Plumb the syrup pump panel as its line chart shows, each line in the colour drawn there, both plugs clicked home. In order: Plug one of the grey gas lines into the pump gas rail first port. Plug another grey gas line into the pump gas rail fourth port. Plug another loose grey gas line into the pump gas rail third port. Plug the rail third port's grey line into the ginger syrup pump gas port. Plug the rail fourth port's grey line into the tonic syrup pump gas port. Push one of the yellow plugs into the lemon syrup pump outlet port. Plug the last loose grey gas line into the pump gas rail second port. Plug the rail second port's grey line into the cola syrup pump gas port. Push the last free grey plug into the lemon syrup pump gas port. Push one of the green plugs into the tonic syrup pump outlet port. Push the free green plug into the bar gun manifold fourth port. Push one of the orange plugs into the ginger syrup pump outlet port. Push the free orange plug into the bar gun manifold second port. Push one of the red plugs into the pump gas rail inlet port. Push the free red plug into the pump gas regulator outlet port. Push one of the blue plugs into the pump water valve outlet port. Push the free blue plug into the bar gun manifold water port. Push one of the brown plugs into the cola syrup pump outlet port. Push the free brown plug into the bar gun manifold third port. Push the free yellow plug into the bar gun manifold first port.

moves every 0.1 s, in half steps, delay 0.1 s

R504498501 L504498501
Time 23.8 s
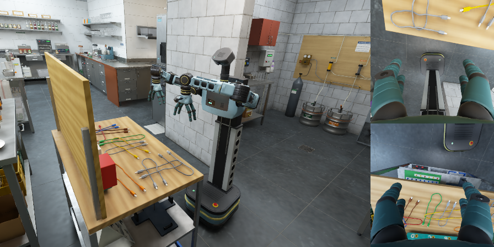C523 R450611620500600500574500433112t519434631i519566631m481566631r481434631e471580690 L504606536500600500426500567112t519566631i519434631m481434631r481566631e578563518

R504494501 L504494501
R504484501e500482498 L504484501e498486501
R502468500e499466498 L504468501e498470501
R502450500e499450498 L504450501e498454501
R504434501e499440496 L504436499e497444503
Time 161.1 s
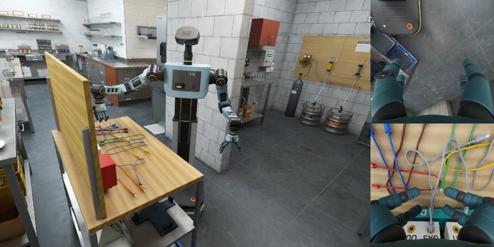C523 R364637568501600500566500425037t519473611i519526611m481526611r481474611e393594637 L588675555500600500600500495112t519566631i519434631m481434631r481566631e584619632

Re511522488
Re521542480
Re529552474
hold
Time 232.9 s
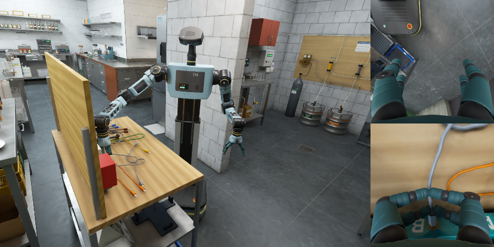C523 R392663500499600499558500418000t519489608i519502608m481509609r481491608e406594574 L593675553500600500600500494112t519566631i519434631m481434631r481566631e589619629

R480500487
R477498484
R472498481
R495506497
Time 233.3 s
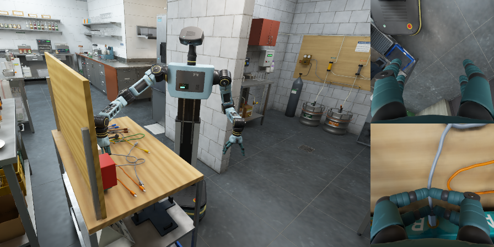C523 R391663500499600500558500418000t519489608i519502608m481509609r481491609e407593572 L593675553500600500600500494112t519566631i519434631m481434631r481566631e589619629

R495506497
hold
hold
hold
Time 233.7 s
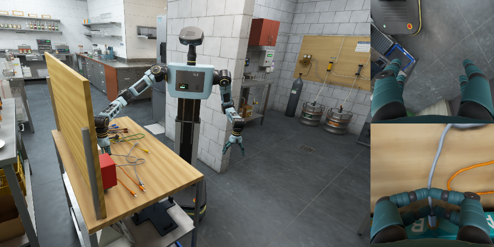C523 R391663500499600499557500418000t519489608i519502608m481509609r481491608e406594573 L593675553500600500600500494112t519566631i519434631m481434631r481566631e589619629

R498502500
R503502505
R505502505
hold
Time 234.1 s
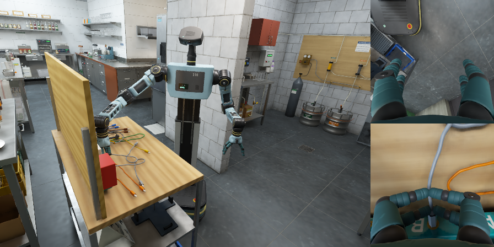C523 R391663500499600499557500418000t519489608i519502608m481509609r481491608e406594574 L593675553500600500600500494112t519566631i519434631m481434631r481566631e589619629

hold
hold
Rt500514488i500482479m500479479
Rt500508493i500490488m500486487r500514488
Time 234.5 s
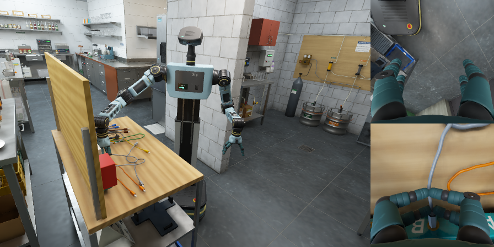C523 R392663500499600499557500418000t519489608i519502608m481509609r481491608e406594575 L592675552500600500600500494112t519566631i519434631m481434631r481566631e589619629

Rt500496500i500508499m500503498r500497498
Rt500486502i500523502m500516502r500484502
Rt500484504i500525503m500518503r500482503
Rm500516503r500484503
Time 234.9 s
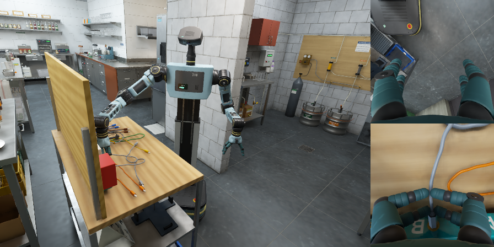C523 R392664500500600500557500418008t519485608i519509608m481513608r481487608e406594575 L592675552500600500600500494112t519566631i519434631m481434631r481566631e589619629

Rt500496501i500509501m500508501r500493501
Ri500503500m500502500
R500498502
hold
R501496502
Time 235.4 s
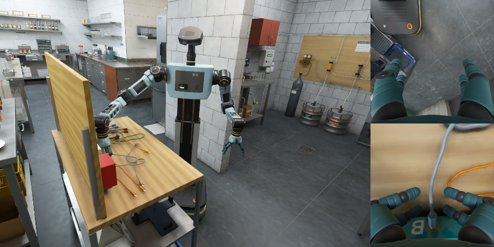C523 R392664500500600500557500418037t519474611i519526611m481527611r481474611e406594575 L592675552500600500600500494112t519566631i519434631m481434631r481566631e589619629

hold
hold
R501494504
R503490505
R509476504
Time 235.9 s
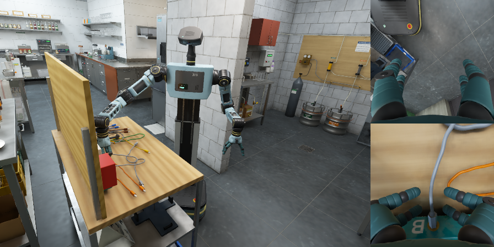C523 R392663500500600500557500418037t519474611i519526611m481527611r481474611e406594575 L593675552500600500600500494112t519566631i519434631m481434631r481566631e589619629

R521464507
R556462516
R593466524502500499500
R606476528
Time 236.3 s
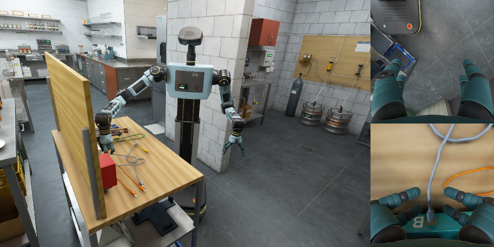C523 R397658502499600499557500418037t519474611i519526611m481527611r481474611e403594577 L592675552500600500600500494112t519566631i519434631m481434631r481566631e589619629

R601484526
R579492521
R558496516
R535498510
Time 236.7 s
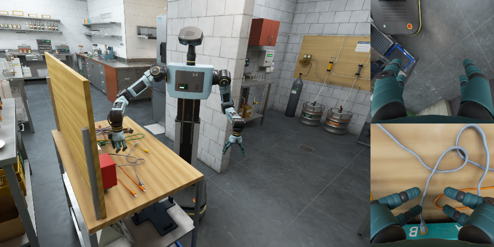C523 R412655506499600500557500418037t519474611i519526611m481527611r481474611e403596581 L593675552500600500600500494112t519566631i519434631m481434631r481566631e589619629

hold
hold
hold
hold
B501501500
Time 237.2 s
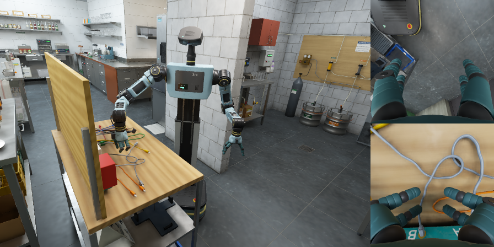C523 R415655506500600500557500418037t519474611i519526611m481527611r481474611e403597582 L593675552500600500600500494112t519566631i519434631m481434631r481566631e589619629

B507506500
R502498500 B519515500
B532524501
B539529501
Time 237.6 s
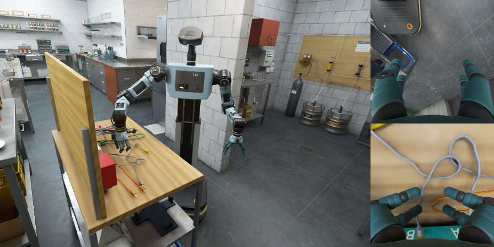C523 R417655504501600500557499418037t519474611i519526611m481527611r481474611e406597578 L594674550501600500600499494112t519566631i519434631m481434631r481566631e592619625

B538529501
B530523500
B518514500
hold
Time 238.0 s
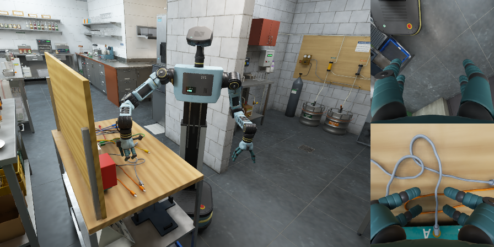C523 R430656485500600501558501418037t519474611i519526611m481527611r481474611e416597562 L607676532500600501600500494112t519566631i519434631m481434631r481566631e602619610

hold
hold
hold
R506502493
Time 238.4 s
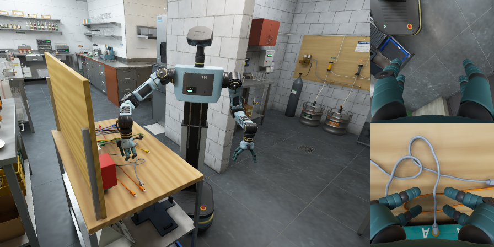C523 R430655486500600500558500418037t519474611i519526611m481527611r481474611e417597561 L607675533500600500600500494112t519566631i519434631m481434631r481566631e603619609

hold
hold
hold
hold
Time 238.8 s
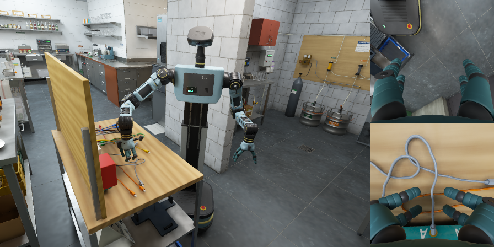C523 R430656485500600501558500418037t519474611i519526611m481527611r481474611e417597561 L607675531500600500600500494112t519566631i519434631m481434631r481566631e603619608

hold
hold
hold
hold
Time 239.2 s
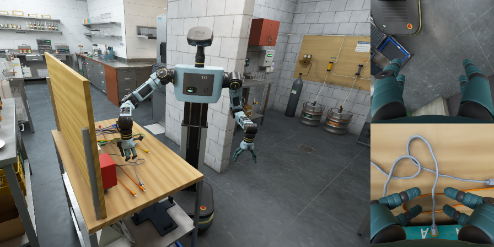C523 R430655485500600500558500418037t519474611i519526611m481527611r481474611e417597561 L607675532500600500600500494112t519566631i519434631m481434631r481566631e603619608

R500474502
R501448506500504500500
R500422518500520500500
R497414536500540500500
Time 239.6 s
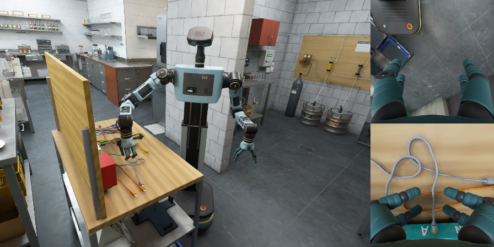C523 R430652485500600500557500418037t519474611i519526611m481527611r481474611e417596561 L607675532500600500600500494112t519566631i519434631m481434631r481566631e603619608

R495436554500562500500
R492466568500576500500
R492492574500586500500
R492502576502588500500
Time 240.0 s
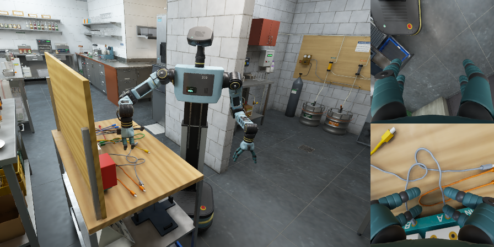C523 R429641493500600499531499405037t519474611i519526611m481527611r481474611e412594567 L607675532500600500600500494112t519566631i519434631m481434631r481566631e603619608

R491506578502590499500
R493506579500590498500
R493506579500590498500
R493506579502590500500
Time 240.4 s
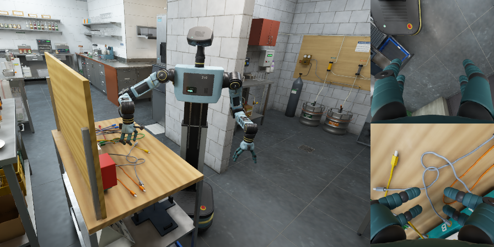C523 R428642505500600499481499402037t519474611i519526611m481527611r481474611e407592579 L607675532500600500600500494112t519566631i519434631m481434631r481566631e603619608

R493506579502590500500
R494508577502590500500
R494508577502590500500
R494508577500590500500e520520581
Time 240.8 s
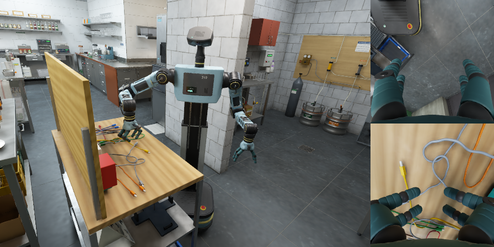C523 R426643518500600499434499424037t519474611i519526611m481527611r481474611e404588591 L607675532500600500600500494112t519566631i519434631m481434631r481566631e603619608

R491506578500590500500
R491506580502590500500
R491508580502590500500
R491514578502586500500
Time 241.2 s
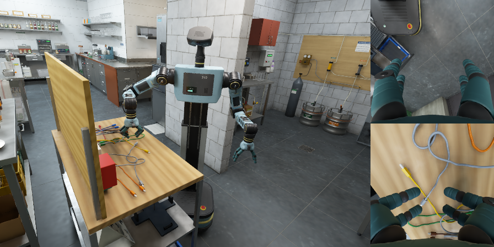C523 R425644530500600499406500467037t519474611i519526611m481527611r481474611e409592605 L607675532500600500600500494112t519566631i519434631m481434631r481566631e603619608

R493528572502572500500
R495540565502554500500
R497546549502532500500
R498544533501516502500
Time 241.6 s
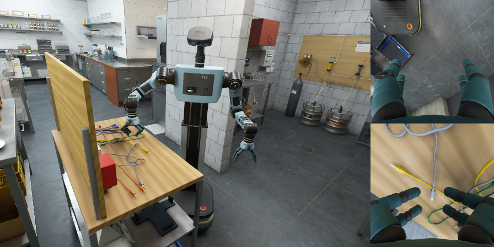C523 R424647541501600499400501507037t519474611i519526611m481527611r481474611e418598619 L607675532500600500600500494112t519566631i519434631m481434631r481566631e603619608

R500530516
hold
hold
hold
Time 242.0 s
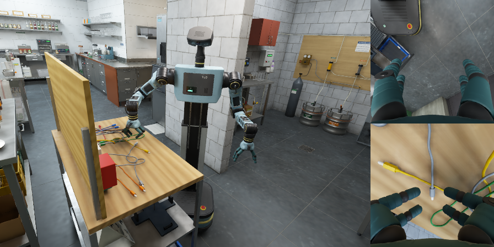C523 R423654546500600499401500517037t519474611i519526611m481527611r481474611e421599623 L607675532500600500600500494112t519566631i519434631m481434631r481566631e603619608

hold
R501514504492500500500t500503498i500496498m500497498r500504498
R502532507483500502500
R503552513472500504500t500503499i500496499m500497499r500504499e544494556
R503562515468500505500i500499500r500501500
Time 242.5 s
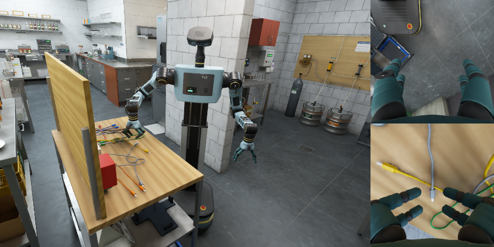C523 R423656547500600496401500517032t519476609i519524609m481525610r481476609e423599625 L607675532500600500600500494112t519566631i519434631m481434631r481566631e603619608

R501562513474500506500t500503498i500494497m500495497r500506497
R502554509483500504500t500502500i500498500m500497500r500502500
R501544504t500504498i500495497m500495497r500505497
R502536500t500500501i500501501m500501501r500499501
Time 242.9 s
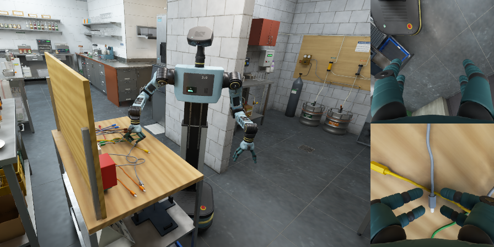C523 R423666548497598482401500517025t519479608i519520608m481521608r481480608e430598633 L607675532500600500600500494112t519566631i519434631m481434631r481566631e603619608

R500526500t500500501m500500501
R500516498
R499508496m500500501
R498502489
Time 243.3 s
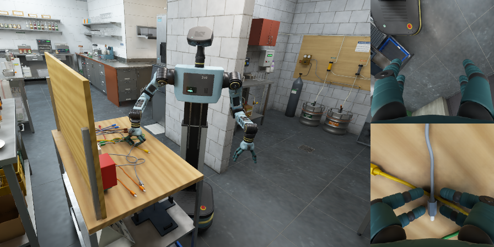C523 R423671548497598480401500517025t519479609i519520609m481520609r481480609e432600633 L607675532500600500600500494112t519566631i519434631m481434631r481566631e603619608

R497500485
R498500483
R498502483504500499500
R498502481509500498500
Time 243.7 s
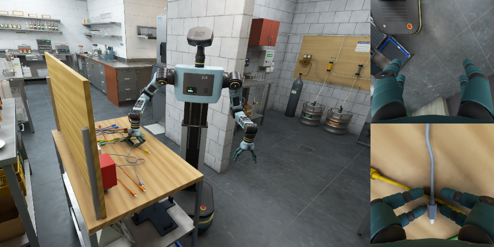C523 R423672546497598480401500517025t519479609i519521609m481520609r481479609e431601631 L607675532500600500600500494112t519566631i519434631m481434631r481566631e603619608

R498502481511500498500
R498502483513498497500
R498502489519500496500m500501500
R499504494524500495500
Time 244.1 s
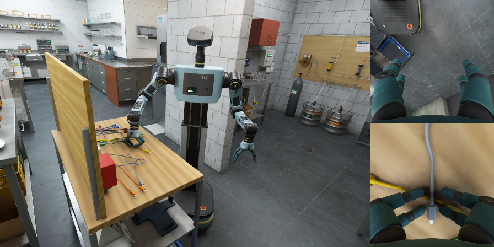C523 R423672543498599486401500517025t519479609i519521609m481520609r481479609e428603626 L607675532500600500600500494112t519566631i519434631m481434631r481566631e603619608

R499502498519500496500
Rm500501501
hold
hold
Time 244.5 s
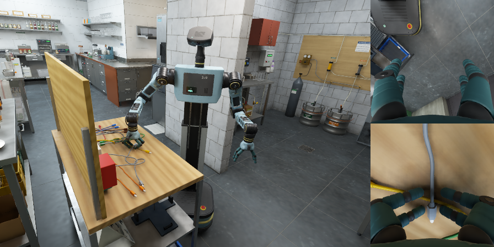C523 R423673543500600496401500517025t519479609i519521609m481520608r481479609e425605620 L607675532500600500600500494112t519566631i519434631m481434631r481566631e603619608

hold
hold
hold
hold
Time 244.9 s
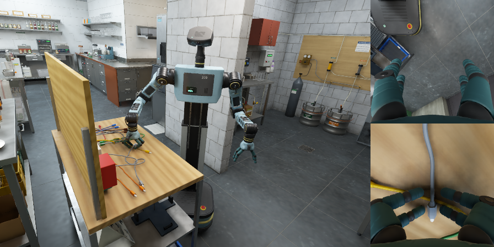C523 R423672543500600497401500517025t519479609i519521609m481521609r481479609e425605620 L607675532500600500600500494112t519566631i519434631m481434631r481566631e603619608

hold
hold
hold
hold
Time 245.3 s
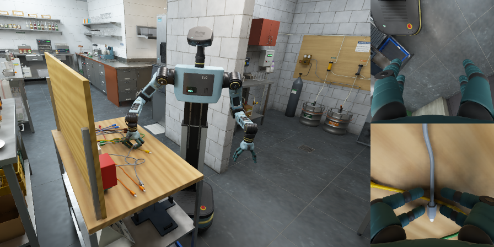C523 R423672543500600497401500517025t519479609i519521609m481521609r481479609e425605620 L607675532500600500600500494112t519566631i519434631m481434631r481566631e603619608

hold
Rt500505499i500495500m500495500r500505500
hold
R501502502t500505500m500495500
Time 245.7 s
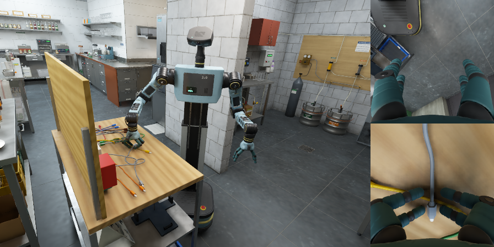C523 R422672543500600497401500517023t519480609i519520609m481520609r481480609e425605620 L607675532500600500600500494112t519566631i519434631m481434631r481566631e603619608

Rt500505500i500495500m500495500r500505500
Rt500505500i500495500m500495500r500505500
Rt500504500i500495500m500500501r500499500
R500500500t500501499i500498499m500497498r500502498
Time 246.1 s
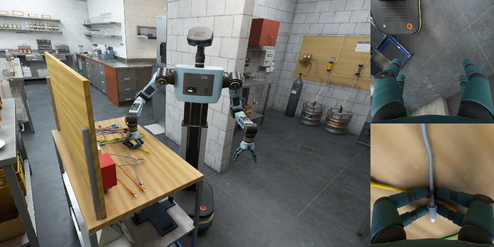C523 R423673543500600497401500517010t519487609i519514609m481515609r481485609e425605620 L607675532500600500600500494112t519566631i519434631m481434631r481566631e603619608

Rt500503497i500494495m500491494r500509494
Rt500508493i500488490m500485489r500516489
Rt500509493i500487490m500484488r500517488
Rt500507496i500491494m500485490r500515490
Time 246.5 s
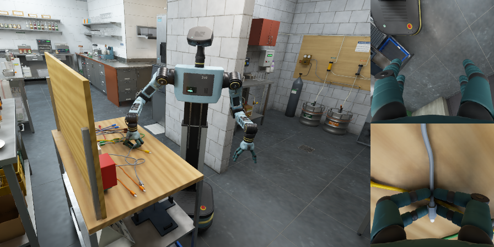C523 R423673543500600497401501517001t519491606i519508606m481513608r481486608e425605620 L607675532500600500600500494112t519566631i519434631m481434631r481566631e603619608

Rm500486490
Rt500506497m500486491
Rt500505497i500492494m500487491r500514491
Ri500492495m500487492r500513492
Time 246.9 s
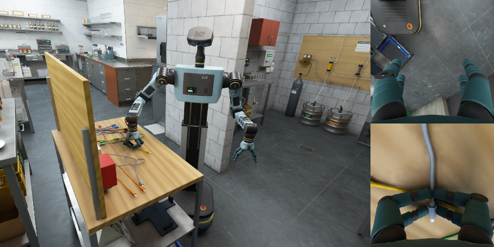C523 R423673543500600497401500517000t519492607i519508606m481513608r481487608e425605620 L607675532500600500600500494112t519566631i519434631m481434631r481566631e603619608

Rt500504497i500493495m500488492r500512492
Ri500494496m500489493r500512493
Rt500504498m500489494r500511493
Ri500495497m500490494
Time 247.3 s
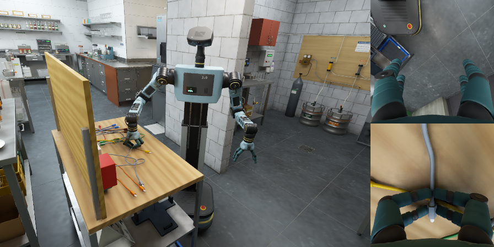C523 R423673543500600497401500517000t519492607i519508607m481513609r481486609e425605620 L607675532500600500600500494112t519566631i519434631m481434631r481566631e603619608

Rt500503498r500511494
Rm500490494r500510494
Rt500503498i500495497m500491495
Ri500496497r500509494
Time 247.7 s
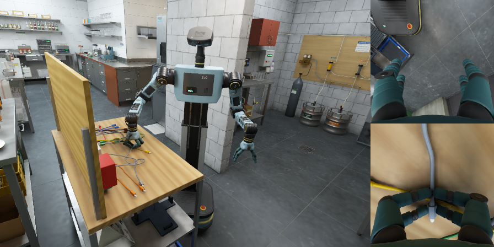C523 R423673543500600497401500517001t519492608i519508607m481513609r481486609e425605620 L607675532500600500600500494112t519566631i519434631m481434631r481566631e603619608

Rr500509495
R503492505500502500500t500502498e497492505
R507484514500506500500i500496498m500492496
R519482533500516500500t500502499
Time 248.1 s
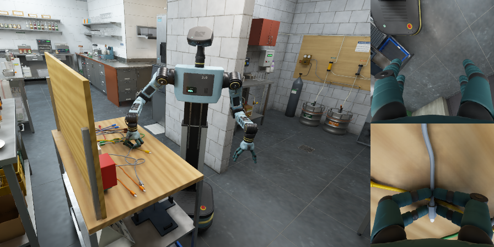C523 R423672543500600497401500517001t519492608i519509607m481513609r481486610e425604620 L607675532500600500600500494112t519566631i519434631m481434631r481566631e603619608

R531488551500526500500
R531502551500526500500i500497498
R525512541500520502500
R513514522500512500500r500508495
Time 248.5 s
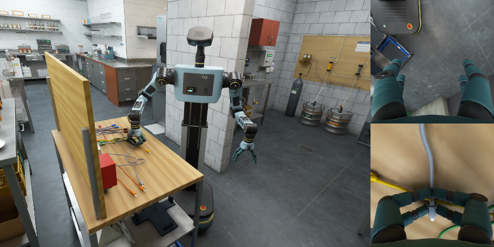C523 R426670548500600497403501526001t519491608i519508608m481513610r481486610e429603626 L607675532500600500600500494112t519566631i519434631m481434631r481566631e603619608

hold
R501504502
Rm500493496
hold
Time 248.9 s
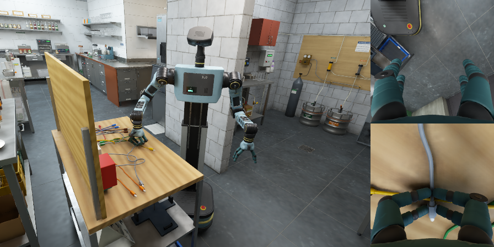C523 R428672552500600497406501533001t519491608i519508608m481513610r481486610e431603629 L607675532500600500600500494112t519566631i519434631m481434631r481566631e603619608

Ri500498499r500508496
Rt500501499i500499499m500494496r500507496
Rt500497500i500503500m500498498r500502497
Rt500492500i500509501m500504499r500497498
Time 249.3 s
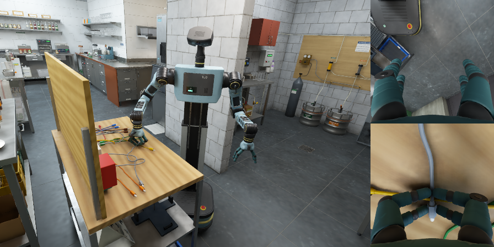C523 R428672552500600497406501533001t519491608i519508608m481513610r481486610e431603629 L607675532500600500600500494112t519566631i519434631m481434631r481566631e603619608

Rt500490501i500510502m500506500r500495499
Rm500506500r500495500
hold
Rt500499500i500502500m500501500
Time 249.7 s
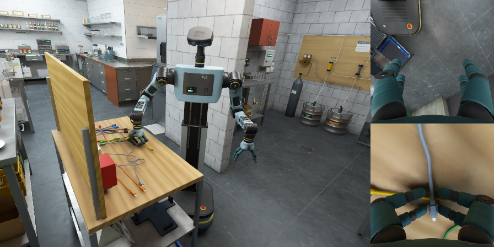C523 R428672552500600497406501533018t519482609i519516609m481518609r481483609e431603629 L607675532500600500600500494112t519566631i519434631m481434631r481566631e603619608

hold
hold
hold
hold
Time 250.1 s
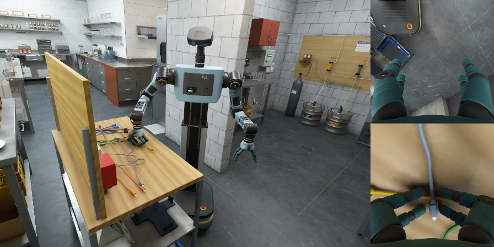C523 R428672552500600497406501533023t519480609i519519609m481520609r481480609e431603629 L607675532500600500600500494112t519566631i519434631m481434631r481566631e603619608

hold
R499498498498500501500
R496496491493500502500
R494494482489500503500
R493496478486500505500
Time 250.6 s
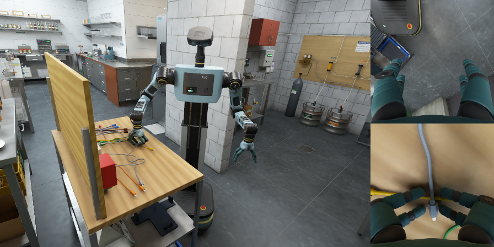C523 R428672552499600496406500533023t519480609i519519609m481520609r481480609e431603629 L607675532500600500600500494112t519566631i519434631m481434631r481566631e603619608

R494498480488500505500
hold
hold
hold
